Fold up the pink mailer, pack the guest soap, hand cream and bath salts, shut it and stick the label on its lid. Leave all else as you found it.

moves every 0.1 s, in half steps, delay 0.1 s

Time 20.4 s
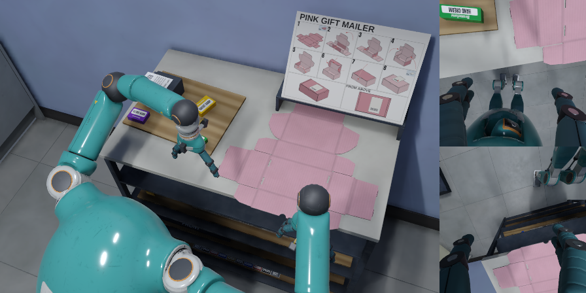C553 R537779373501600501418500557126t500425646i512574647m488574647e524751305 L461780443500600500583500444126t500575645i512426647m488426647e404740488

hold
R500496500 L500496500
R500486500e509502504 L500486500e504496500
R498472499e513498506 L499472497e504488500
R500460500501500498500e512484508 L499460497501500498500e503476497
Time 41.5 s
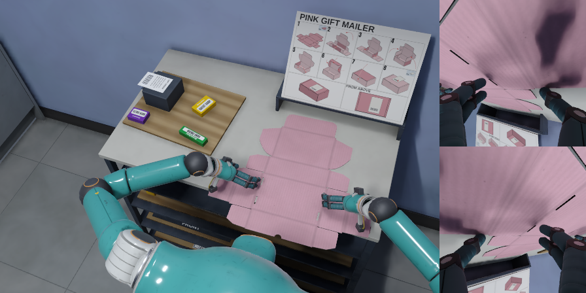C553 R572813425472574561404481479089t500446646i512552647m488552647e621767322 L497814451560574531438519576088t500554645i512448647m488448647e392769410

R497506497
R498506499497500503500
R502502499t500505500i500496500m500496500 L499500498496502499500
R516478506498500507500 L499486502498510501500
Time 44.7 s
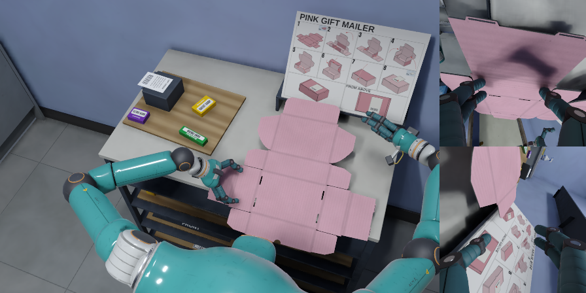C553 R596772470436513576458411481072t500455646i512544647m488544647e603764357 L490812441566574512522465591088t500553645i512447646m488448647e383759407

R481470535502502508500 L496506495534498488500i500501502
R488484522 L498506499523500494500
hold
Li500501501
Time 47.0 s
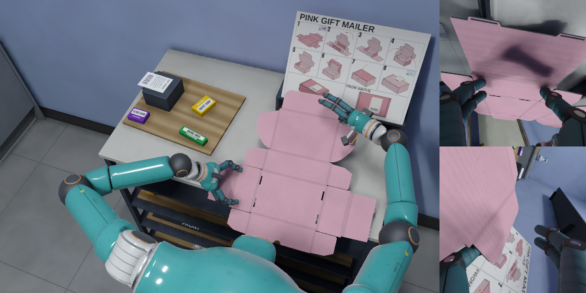C553 R566769484433512573460411478072t500455646i512544647m488544647e592764367 L490812441564576508523470593089t500554645i512448646m488448647e385758410

R498504494501494496500 L502524514463498515500t500499500i500502502
R498502492501492496500 L503526512464498514500
R498500486499488496500 L503526510466498514500i500502502
R490476465495482497500 L501522504477498508500
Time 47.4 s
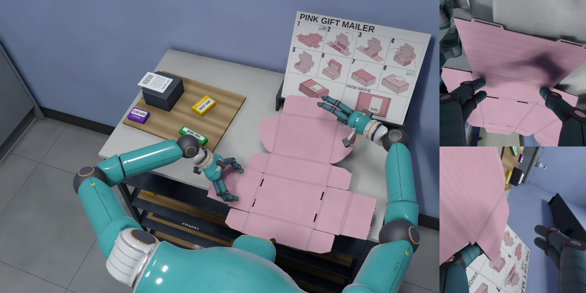C553 R565770482429513569459412475073t500454646i512544647m488544647e592763368 L490814444556581486525499597089t500554645i512447647m488448647e395759416

R484450442493474498500 L500520500i500503501
R479438427491470498500 Li500504501
R479442425492470500500
R476454422493472498500e539486468 L498516499499498502500t500500501i500504501
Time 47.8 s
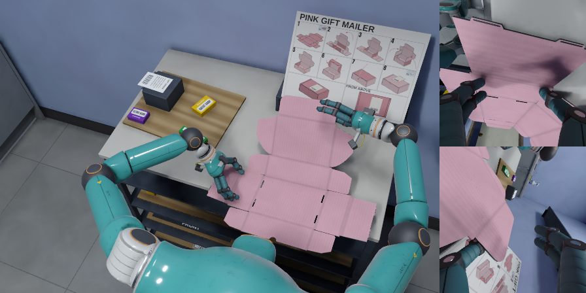C553 R561759468418518554463412472073t500454646i512544647m488544647e600760363 L491815444555581481525506597089t500553645i512447647m488448647e396760416

R470466417495478497500t500502500e542494459
R469476411497482497500e542504451
R466482410497484497500e539508447 Li500505500
R464492410495486495500
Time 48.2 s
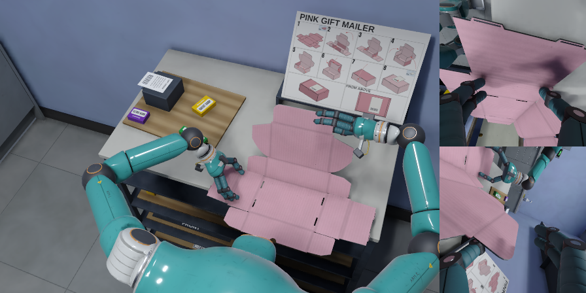C553 R555752449411521540465412469072t500455646i512544647m488544647e610760352 L491815444554582480526506597088t500553646i512447647m488448647e396760416

R464496410492488494500 L499516498
R465508412484494494500 Li500505501
R462524415477500492500e535488440 L498516499
R461536420474504491500
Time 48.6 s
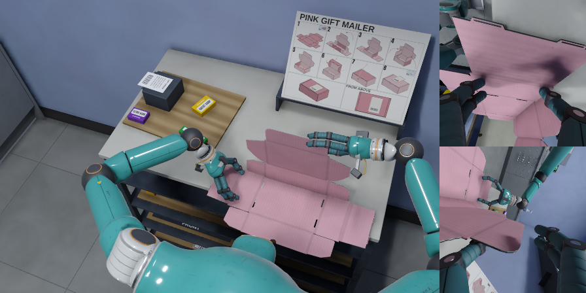C553 R547753429410529533462411475072t500455646i512544647m488544647e617760339 L491815444555582481525506597089t500553646i512447646m488448647e396760416

R464544425472506489500 Lt500500499i500506501
R470562436472508489500t500499500
R474578451474508489500
R477586461476508488500e509496479
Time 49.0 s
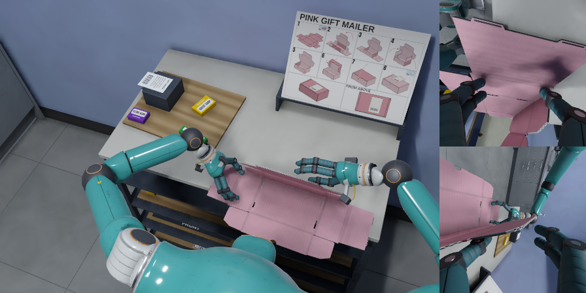C553 R540765413415543531453412496070t500456646i512544647m488544647e622757329 L491815444554582480526506596089t500554645i512447646m488448647e396760416

R480580466478508489500t500498500e506494486 Li500506501
R488550480488504493500 Lt500499501
R496518495495502497500
Rt500497500
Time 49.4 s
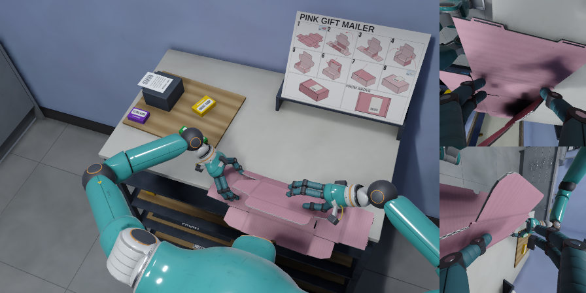C553 R536779407420552529448415509071t500456645i512544647m488544647e623757327 L491815444554582480526506596089t500554645i512447646m488448647e396760416

hold
Lt500498500
hold
Rt500497500
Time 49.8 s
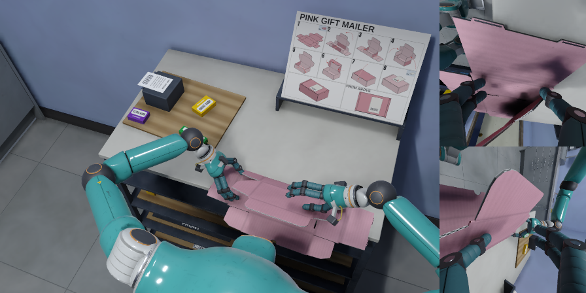C553 R536779407420552529448415509072t500455645i512544647m488544647e623757327 L491815444554582480525506597089t500554645i512447646m488448647e396760416

R501500502 Li500507501
Lt500498501
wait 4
R512458520512496505500 Lt500498500
R522416540522490512500 Li500508501
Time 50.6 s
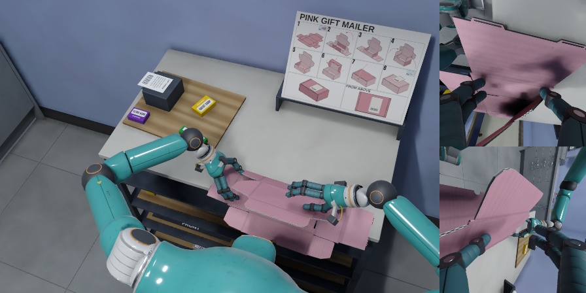C553 R537778407419552529448415508073t500454645i512544647m488544647e623757328 L491815444555582481525506597089t500554646i512447646m488448647e396760416

R527404551527488515500
R530414562529490515500
R536432577530490512500t500501500e477512552
R541452592530492512500e468514563
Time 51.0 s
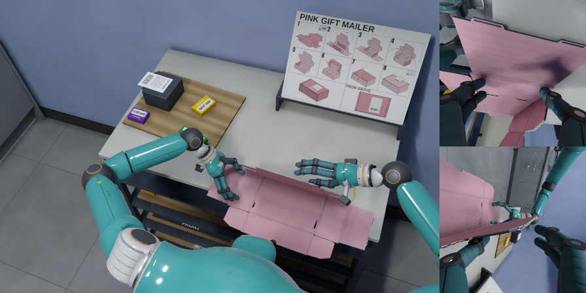C553 R543757419412536532458411485074t500453645i512544647m488544647e619759336 L491815444554582481525506597089t500554646i512447646m488448647e396760416

R543468600526496511500t500502500e461514569 Lt500497500
R542484605521502509500e459506570
R540502607512510507500e458500566
R538512606506516507500e457494562 Li500509501
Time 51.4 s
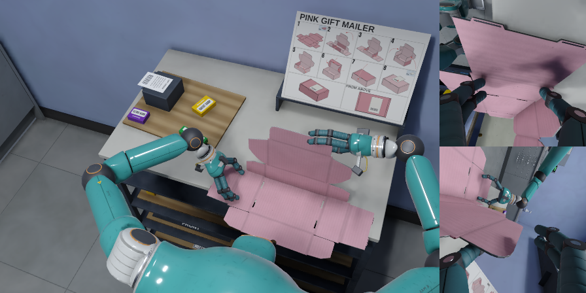C553 R552751441409523535465412468073t500454645i512544647m488544647e610760352 L491815444554582481525506597089t500554645i512447646m488448647e396760416

R540516605504518505500e455486562 L498514499
R549514594501516504500e457476560 L498510499
R576500543501512502500e487472527 L496492495
R598484485498508501500e524478481 L500472492499494502500
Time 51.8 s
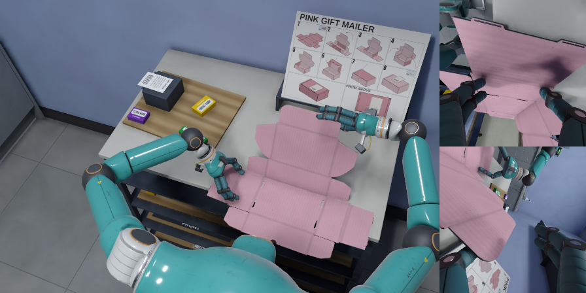C553 R562754462412518544466411470072t500454645i512544647m488544647e602756363 L491815444554582480525507597088t500554645i512449647m488448647e395759416

R578494439496510501500e554510433 L513464488499482504500i500502501
R536524413490510503500e561542400 L525474485496470507500t500501500i500495500
R509538406488510503500e556548389 L534486486495458512500t500502500i500493499
R494540410488510503500e546538389 L542490488494450514500
